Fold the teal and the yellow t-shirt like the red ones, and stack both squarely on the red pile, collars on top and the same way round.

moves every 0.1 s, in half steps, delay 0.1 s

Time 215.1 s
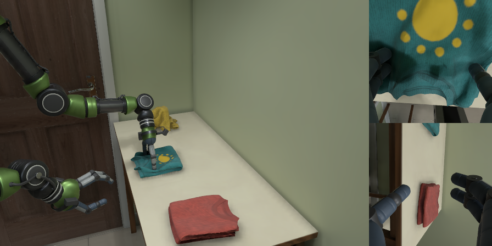C524 R435636430571534561526406522055t500463646i512536647m488535647e357576328 L460658513500600500532500405107t500563645i512440647m488438647e379582491

L498500498500504500500
L500502498500510500500
L500500498500518500500
L502500498500526500500
L500502498500532500500
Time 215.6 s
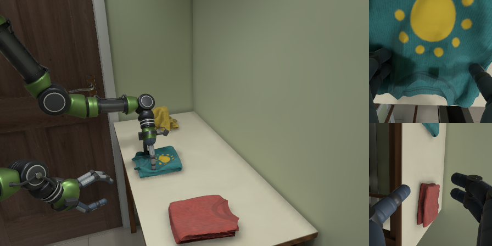C524 R434636430571534561526406522055t500463646i512536647m488535647e357576328 L460658513500600500525500403107t500563645i512440647m488438647e380581492

L503502496500536500500
L503500496500538500500
L503500494500540502500
L505500495500540500500
L505502495500540500500
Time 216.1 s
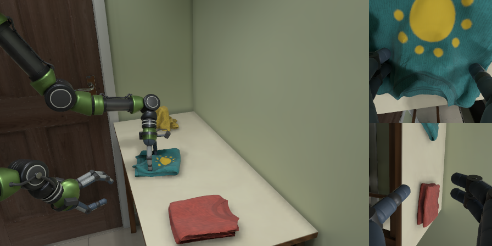C524 R435636430571534561526406522055t500463646i512536647m488535647e357576328 L461659513500600500498500400107t500563645i512440647m488437647e386579494

L505500495500540500500
L503500494500540502500
L505500495500540500500
L505502495500538500500
L505500495500538500500
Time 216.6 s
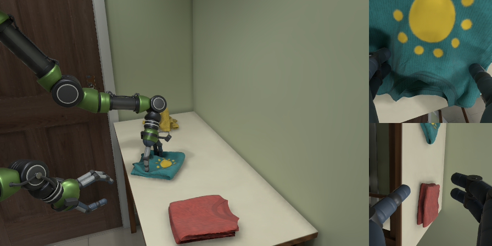C524 R435636430571534561526406522055t500463646i512536647m488535647e357576328 L462659512500600501469501405107t500563645i512439647m488437647e392575495

L505500493500540500500
L505500493500540500500
L505500493500538500500
L503500494500534502500
L503500496500526502500
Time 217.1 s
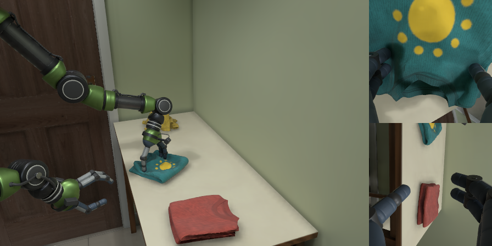C524 R435636430571534561526406522055t500463646i512536647m488535647e357576328 L463659510500600501443501418107t500563645i512439647m488437647e398571495

L503500496500518500500
L503500496500512500500
hold
hold
hold
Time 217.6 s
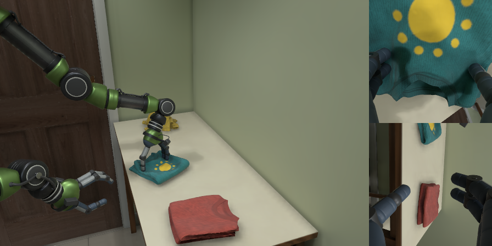C524 R435636430571534561526406522055t500463646i512536647m488535647e357576328 L464659510500600501434501425107t500563645i512439647m488437647e401569495

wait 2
L498500500498502500500
hold
L498500498500506500500
L498500498500510500500
L501500496500516500500
L501500496500518500500
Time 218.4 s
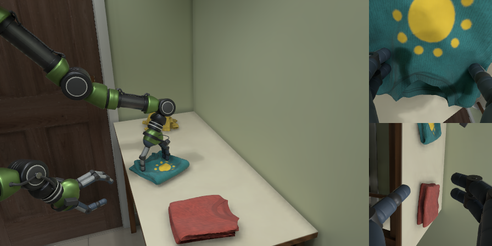C524 R435636430571534561526406522055t500463646i512536647m488535647e357576328 L464659509500600500431500427107t500563645i512439647m488437647e402569495

L501500494500522500500
L501500492500526500500
L501500490498530500500
L501500490498534500500
L501500490500536502500
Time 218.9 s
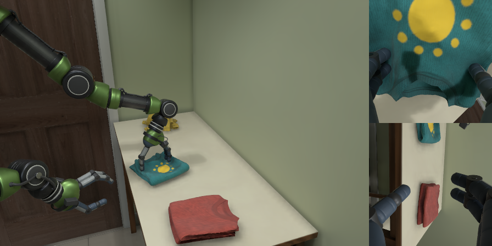C524 R435636430571534561526406522055t500463646i512536647m488535647e357576328 L465659508500600500420500440107t500563645i512439647m488437647e404567494

L503500490500538500500
L504500488500538500500
L502500488500538500500
L500500488500538500500
L500500488500538500500
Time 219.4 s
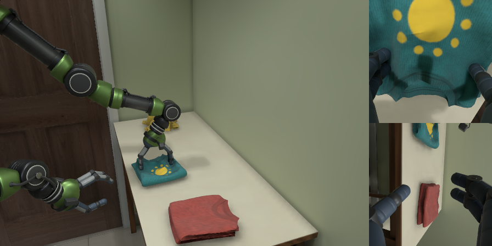C524 R435636430571534561526406522055t500463646i512536647m488535647e357576328 L466659506500600500406500465107t500563645i512439647m488437647e408565491

L500500486500538500500
L502500486500538500500
L502500486500538500500
L502500486500538500500
L500500486500538500500
